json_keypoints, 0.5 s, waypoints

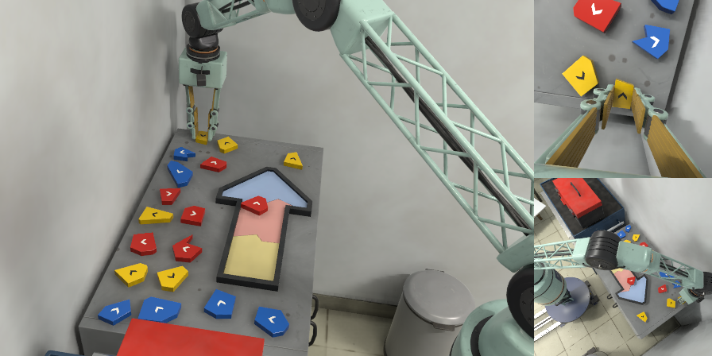R 776 -690 32, 0 0 -100, 100 3 0, 32. Base. Camera 469 628 886, 6 -80 -60, -99 -14 8
{"arm": {"points": [776.2, -689.7, 152.5, 749.9, -690.3, 32.5, 802.4, -688.9, 32.5]}, "base": [0.0, 0.0, 0.000]}

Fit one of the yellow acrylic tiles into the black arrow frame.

{"arm": {"points": [768.9, -671.7, 195.8, 747.2, -670.1, 75.7, 791.1, -673.7, 75.8]}, "base": [0.1, 0.0, 0.000]}
